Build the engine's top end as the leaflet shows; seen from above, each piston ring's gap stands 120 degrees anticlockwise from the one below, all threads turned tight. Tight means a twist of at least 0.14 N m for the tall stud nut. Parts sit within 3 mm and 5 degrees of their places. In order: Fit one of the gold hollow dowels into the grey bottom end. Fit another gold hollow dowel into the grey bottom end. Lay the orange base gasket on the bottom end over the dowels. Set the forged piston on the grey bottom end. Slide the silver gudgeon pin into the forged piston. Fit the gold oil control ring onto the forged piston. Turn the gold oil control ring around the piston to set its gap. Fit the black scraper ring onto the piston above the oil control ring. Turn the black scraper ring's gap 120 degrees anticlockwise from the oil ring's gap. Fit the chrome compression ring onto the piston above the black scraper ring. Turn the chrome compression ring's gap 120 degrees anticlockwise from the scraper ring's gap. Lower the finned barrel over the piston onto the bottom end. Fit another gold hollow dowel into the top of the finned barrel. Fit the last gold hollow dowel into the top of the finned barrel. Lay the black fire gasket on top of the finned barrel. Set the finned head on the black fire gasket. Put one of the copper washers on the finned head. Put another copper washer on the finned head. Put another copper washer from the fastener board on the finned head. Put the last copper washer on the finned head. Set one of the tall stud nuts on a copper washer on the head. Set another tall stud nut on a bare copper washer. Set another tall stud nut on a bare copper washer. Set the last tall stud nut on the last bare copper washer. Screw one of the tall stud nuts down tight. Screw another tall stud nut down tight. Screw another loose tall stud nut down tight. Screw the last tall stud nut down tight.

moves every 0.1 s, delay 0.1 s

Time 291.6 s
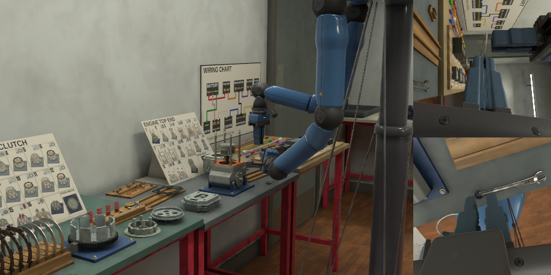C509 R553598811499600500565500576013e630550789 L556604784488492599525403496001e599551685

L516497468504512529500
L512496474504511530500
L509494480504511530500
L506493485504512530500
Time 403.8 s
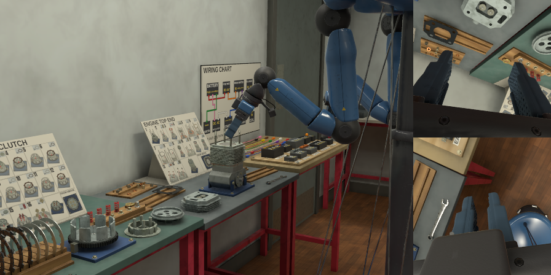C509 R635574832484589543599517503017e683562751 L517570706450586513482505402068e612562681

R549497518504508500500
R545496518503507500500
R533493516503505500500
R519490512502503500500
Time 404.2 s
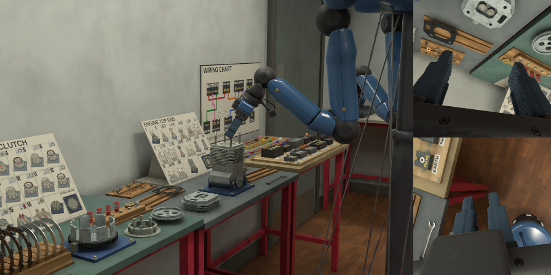C509 R656572840488586549598518493017e681562744 L517570706450586513482505402068e612562681

R508493507
hold
R500500501
hold
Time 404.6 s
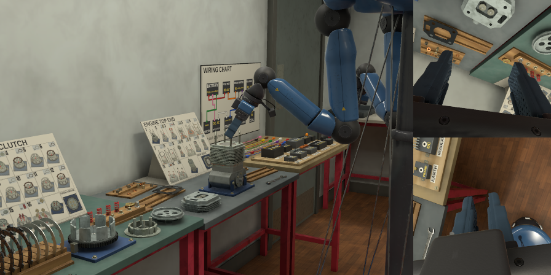C509 R659570842488586550598518491017e680562746 L517570706450586513482505402068e612562681

hold
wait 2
R499500499
hold
hold
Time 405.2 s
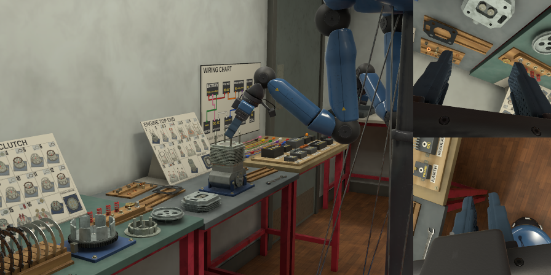C509 R659570842488586550598518491017e680562746 L517570706450586513482505402068e612562681

hold
B500501498
B499507491
B498516479
B498525466
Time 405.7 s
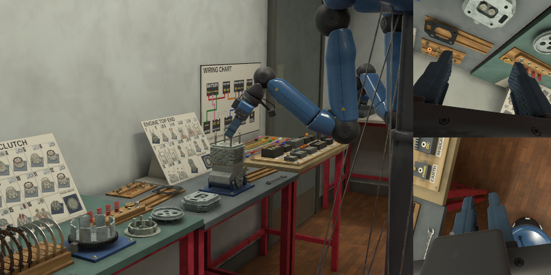C509 R659570842489586550598518491017e679562745 L517570706450586514481505402068e611562681

B498533456
B497540448
B497545441
R499499500 B497548437
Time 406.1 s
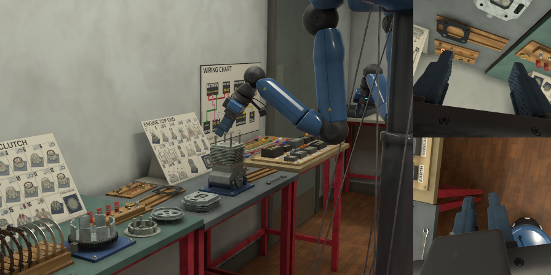C509 R668570829495586551596518478017e675562731 L508570714452586520468505405068e599562676

B498549435
B498548435
B498546438
B498542443
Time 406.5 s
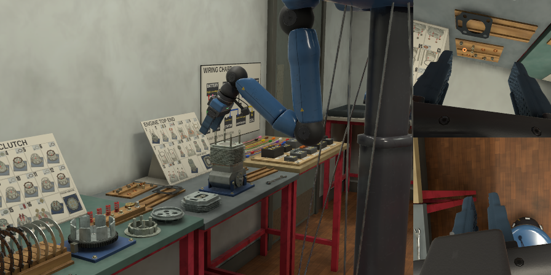C509 R676570808506586551589518459017e663562711 L497570727457586529450505414068e578562672

B498536450
B498529460
B498521471
B498513483
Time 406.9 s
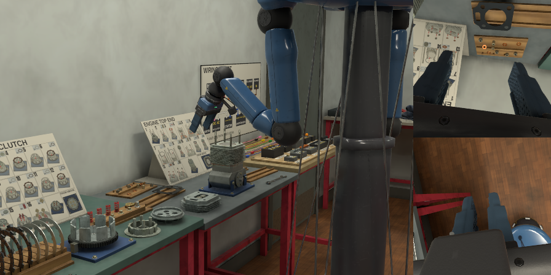C509 R679570791514586550582518446017e652562697 L489570739463586536437505422068e562562672

hold
hold
hold
hold
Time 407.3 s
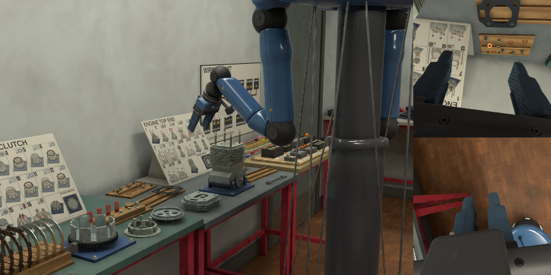C509 R680570788515586549580518443017e649562695 L488570741464586537435505424068e559562672

hold
hold
L495505501496504503460
L491509504492509507460
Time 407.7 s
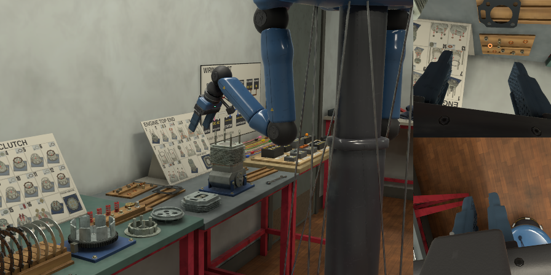C509 R680570788515586549580518443017e650562695 L489570741464586537435505424068e559562672

L486514507488513512460
L482519509483518515500
L478522511480521515460
L477523512479522515471
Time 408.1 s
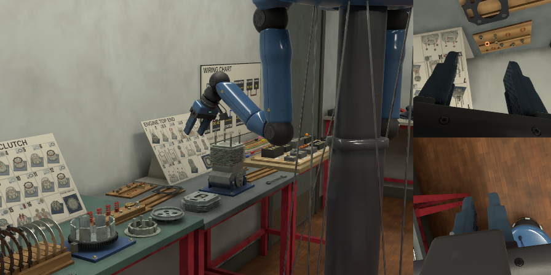C509 R680570788515586549580518443017e649562695 L483576744456585528422480440049e556562674

L476523512478522515500
L476523511477523514500
L477523512477524513500
L478523512477523512500
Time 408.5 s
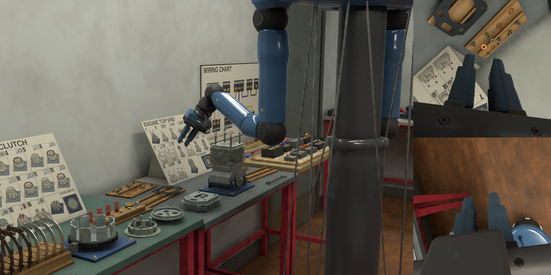C509 R680570788515586549580518443017e649562695 L472587749446582517416448482020e551563679

L478523512476523511500
L477523513476524510500
L476523513476524510500
L477524512476524509500
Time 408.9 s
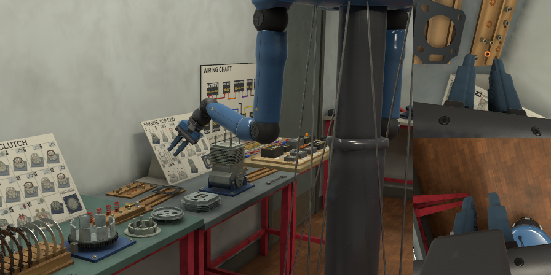C509 R680570788515586549580518443017e649562695 L462598755437577509429438533020e546563686

L477524511476524508500
L477524511476524508500
L477524512476524508500
L478524512476524507500
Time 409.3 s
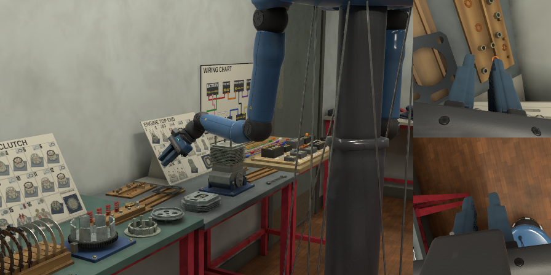C509 R680570788515586549580518443017e649562695 L452607760430572505453449572020e540562693

L478523511477524506500
L480522509478522505500
L483519507482518504500
L487514506486515503500
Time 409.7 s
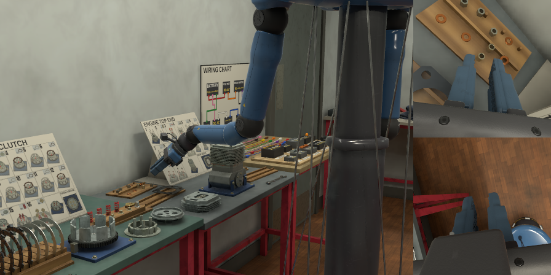C509 R680570788515586549580518443017e649562695 L441619765425566507493482598020e533560701

L491510504490511503500
L494507502494507502500
L497503501497504500500
L499500500499501500500
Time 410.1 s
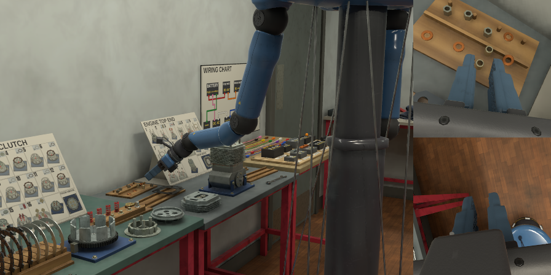C509 R680570788515586549580518443017e649562695 L437624767424564509511499599020e529558705

hold
hold
L493505501
L487510502
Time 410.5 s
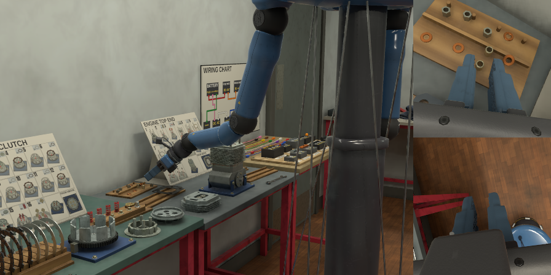C509 R680570788515586549580518443017e649562695 L436625767424564509512500599020e529558705

L487512502
L490512501
L494511500
L498510500
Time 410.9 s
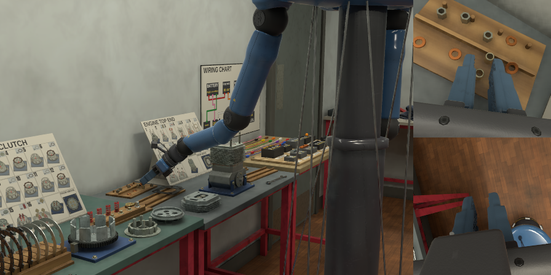C509 R680570788515586549580518443017e649562695 L432629768424564509512500599020e523555710

L500506500
hold
hold
L500499500500500500480
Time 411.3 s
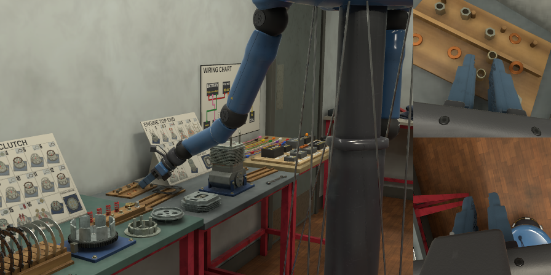C509 R680570788515586549580518443017e649562695 L431633768424564509512500599020e521553712

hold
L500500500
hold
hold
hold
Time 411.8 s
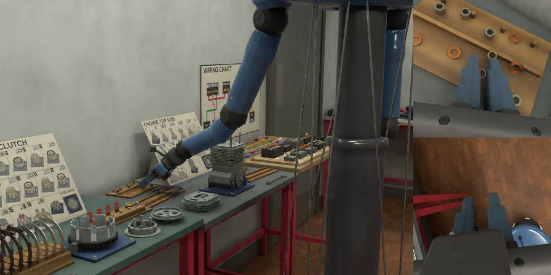C509 R680570788515586549580518443017e649562695 L430633768424564509512500599011e521553712

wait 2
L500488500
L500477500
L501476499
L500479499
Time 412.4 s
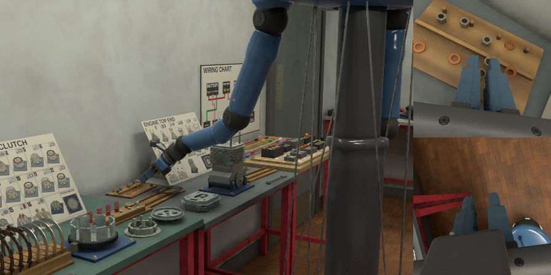C509 R680570788515586549580518443017e649562695 L430626768424564509512500599011e524555709

L500488500
hold
L500500500
hold
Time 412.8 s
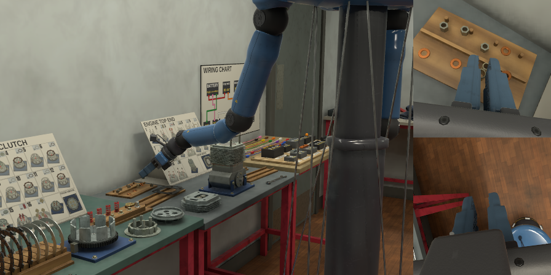C509 R680570788515586549580518443017e649562695 L431622768424564509512500599011e526556707

R500499500
R500494500e500495500 L500494499e500495500
R500487500e500487500 L500486500e500487500
R500482499e500481499 L500481500e500481500
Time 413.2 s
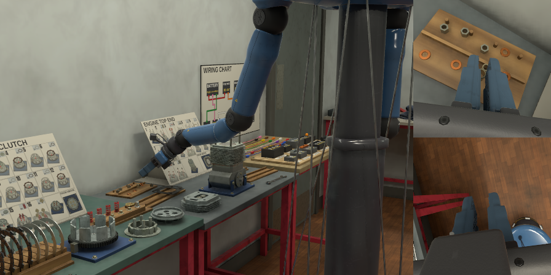C509 R680568788515586549580518443017e650561695 L431620768424564509512500599011e526556707

R500481499e499480499 L500482500e499480501
R500486500e500485499 L500487499e499484500
L500494500
hold
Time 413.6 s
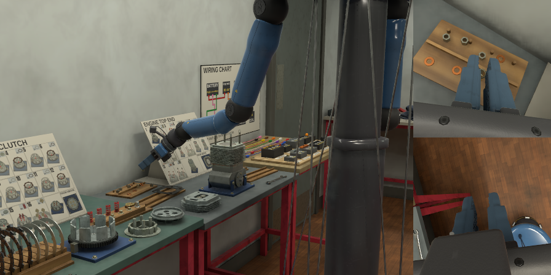C509 R680561788515586549580518443017e649553695 L431613768424564509512500599011e526548707

hold
L500499500
hold
L502498500
L508491503499499501500
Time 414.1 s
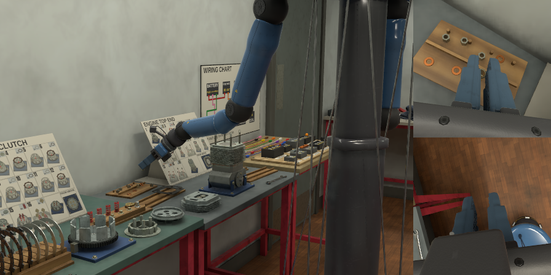C509 R680561788515586549580518443017e649553695 L431613768424564509512500599011e526548707

L516483507498498501500
L528475510498497501500
R501500500 L537469511498496502500
L543466511499496502500
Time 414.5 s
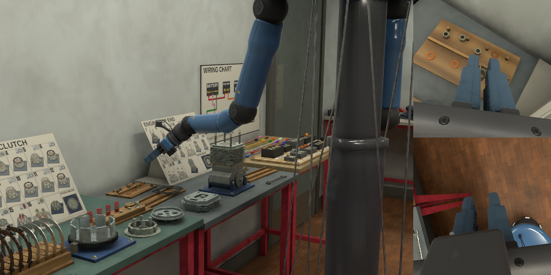C509 R680561788515586549580518443017e649553695 L438606771423564506509502600011e530549706

L545466511500496501500
L546467511500495501500
L546468510500495500500
L546469510501496500500
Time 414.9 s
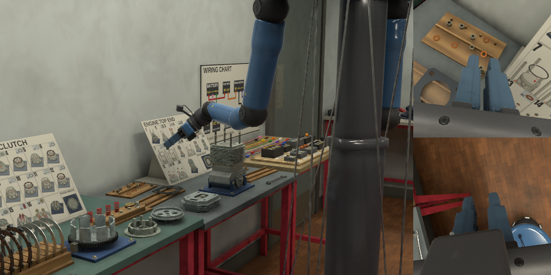C509 R680561788515586549580518443017e649553695 L458591776421562500503503600011e538551704

L548470510501496499500
L549471510501496499500
L549471511501496499500
L550473510501496499500
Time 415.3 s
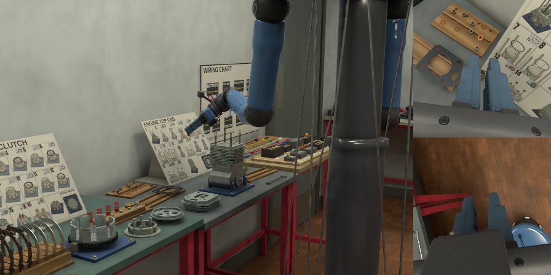C509 R680561788515586549580518443017e649553695 L479578781422562497497501600011e543551705

L550475510501496498500
L548480509
L544486508500498499500
L536496506
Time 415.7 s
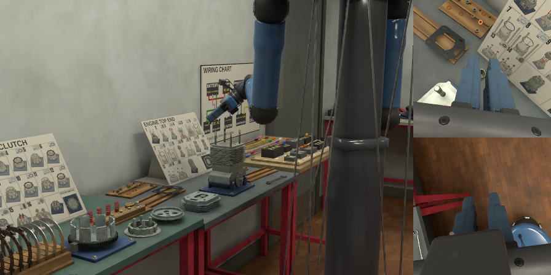C509 R680561788515586549580518443017e649553695 L501567785423564494493500600011e548550711

L528506504
L516514502
L505516501
L500510500
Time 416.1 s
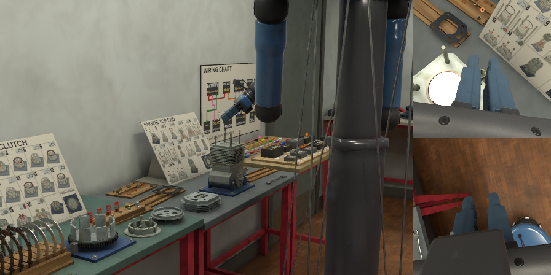C509 R680561788515586549580518443017e649553695 L514569787423564493491500600011e552549713

hold
hold
hold
L500499501
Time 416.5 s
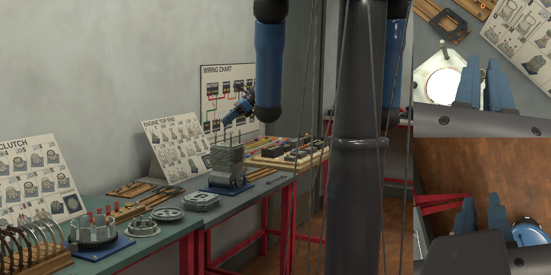C509 R680561788515586549580518443017e649553695 L514572787424564493491500600011e551549713

L500499502
L499500502
hold
L500500500
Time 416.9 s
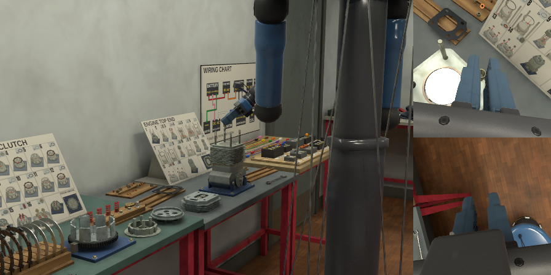C509 R680561788515586549580518443017e649553695 L513571788424564493491500600011e551549713

hold
hold
L501502499
L501504499
L501506500
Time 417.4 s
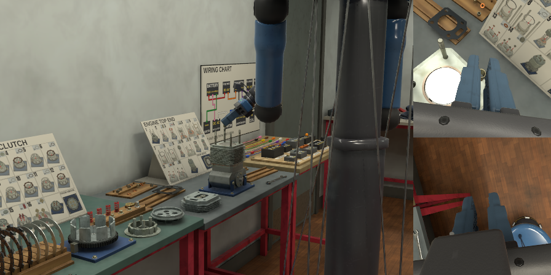C509 R680561788515586549580518443017e649553695 L514572787424564493491500600011e552549713

L500508500
hold
hold
hold
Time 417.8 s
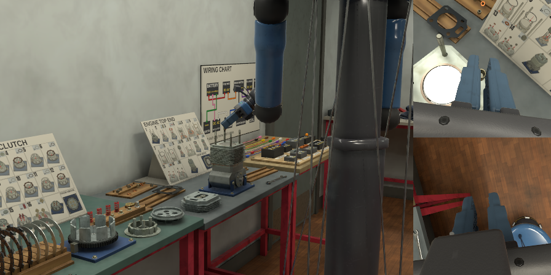C509 R680561788515586549580518443017e649553695 L514575787424564493491500600011e551549713

L500510500
L500520500
L500521500
L501518500
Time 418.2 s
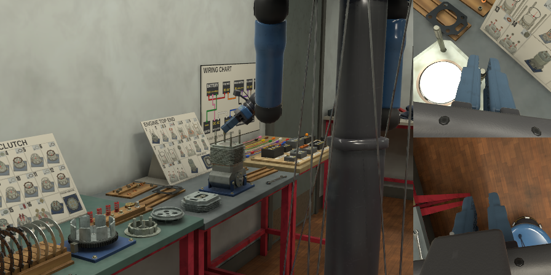C509 R680561788515586549580518443017e649553695 L514580787424564493491500600011e551549712

L501515500
L500511500
L500507500
L500505500
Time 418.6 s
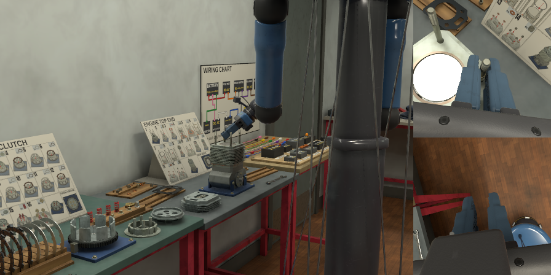C509 R680561788515586549580518443017e649553695 L514586788424564493491500600011e551549712

L501504500
L500503500
L500502500
hold
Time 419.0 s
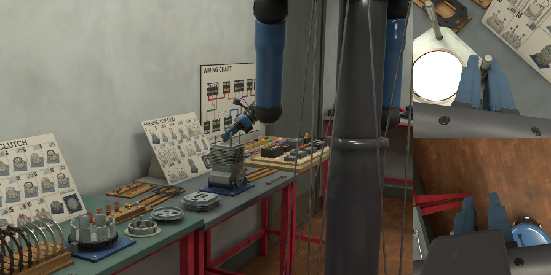C509 R680561788515586549580518443017e649553695 L514588788424564493491500600011e551549712

hold
L501500499500500500510
L501500499500500500509
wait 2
L500499500
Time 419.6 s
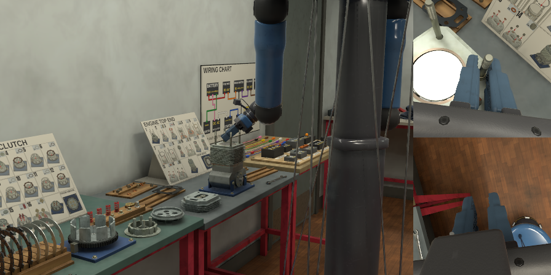C509 R680561788515586549580518443017e649553695 L514588787424564493491500600020e551549712

hold
hold
L500500500
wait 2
L500489500
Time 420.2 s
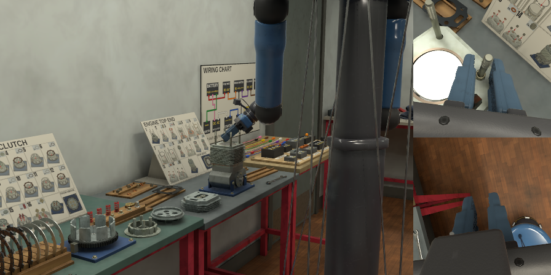C509 R680561788515586549580518443017e649553695 L514588787424564493491500600020e551549712

L500477500
L500469500
L499466499
L496466499499502500500
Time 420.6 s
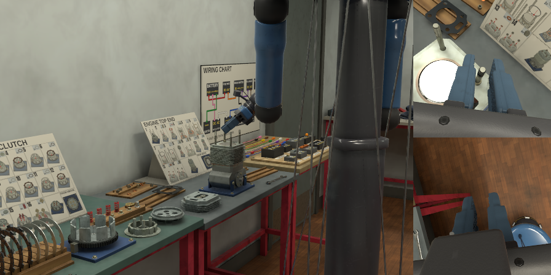C509 R680561788515586549580518443017e649553695 L514578788424564494492500600020e551549712

L491470499498504500500
L477481496497507500500
L462493492497510499500
L453506490497510499500
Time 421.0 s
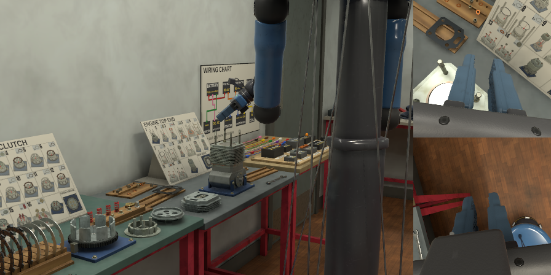C509 R680561788515586549580518443017e649553695 L506567786424565498500503600020e550549711

L450516489498508499500
L450522489499507499500
L452524490499507500500
L454526491500506500500
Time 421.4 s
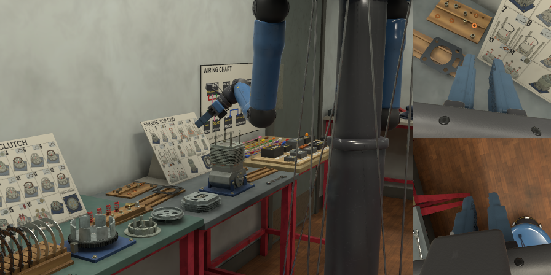C509 R680561788515586549580518443017e649553695 L484574781426567505513506599020e545552703

L454528491500505499500
L455530490500505499500
L455531490501505500500
L456532490501505500500
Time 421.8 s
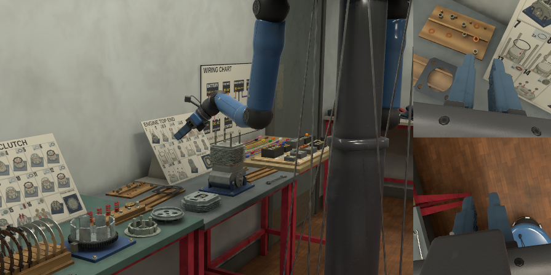C509 R680561788515586549580518443017e649553695 L466585777427567510520506598020e541552699

L457532491501505500500
L457533492502505500500
L458535492503504500500
L462535493503504500500
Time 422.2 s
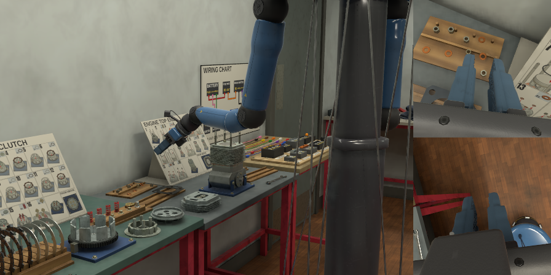C509 R680561788515586549580518443017e649553695 L444601773428567518528504596020e536552699

L467533494503504501500
L477527496503503501500
L487519498503502501500
L495510499
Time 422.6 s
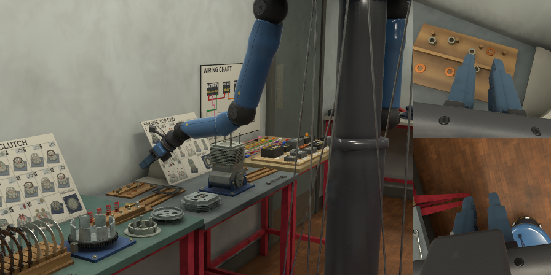C509 R680561788515586549580518443017e649553695 L431614770428565524532501595020e528549703

hold
hold
L501500500500501500500
L500500500
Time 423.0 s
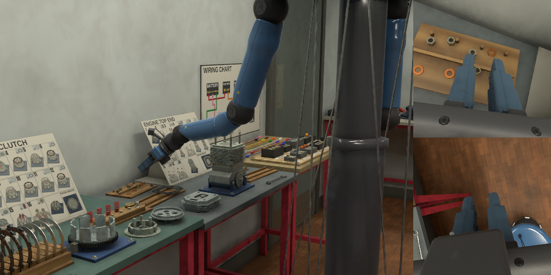C509 R680561788515586549580518443017e649553695 L431616770428565525533500594020e527549703

hold
L500500500
R500505500e500505500 L500505500e500505500
R500513500e500513500 L500513500e500513500
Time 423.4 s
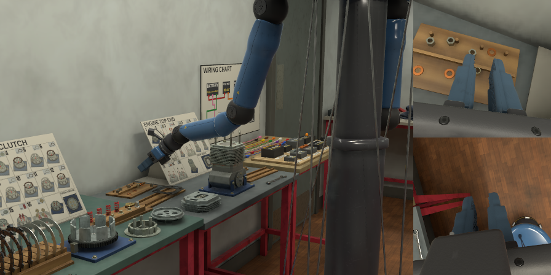C509 R680561788515586549580518443017e649553695 L431616770428565526534500594020e527549703

R500518500e500519500 L500518500e500519500
R500518500e500520501 L500518501e501520500
R500513500e500515501 L500513501e501515500
L500506500
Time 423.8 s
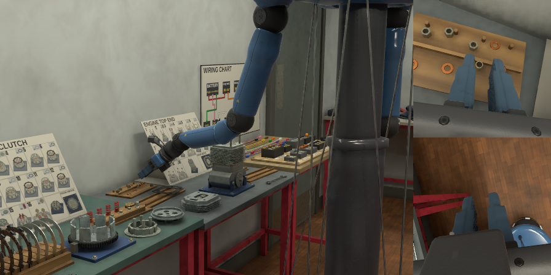C509 R680569788515586549580518443017e649560694 L431623770428565526534500594020e527556703

hold
hold
hold
hold
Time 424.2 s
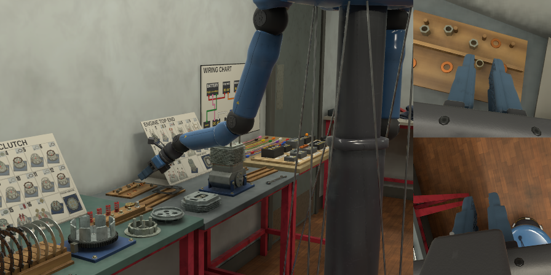C509 R680570788515586549580518443017e650562695 L431625770428565526534500594020e527557703

L500499502
L500499503
L501499502
L501500501
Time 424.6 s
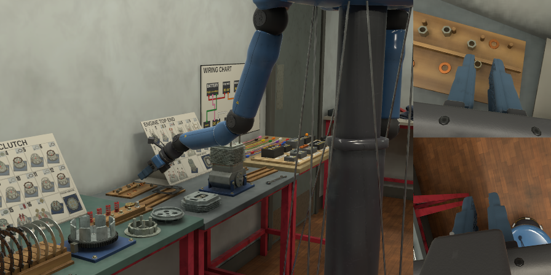C509 R680570788515586549580518443017e650562695 L431624771428565526534500594020e526557704

hold
hold
L493505500500500501500
L487510501
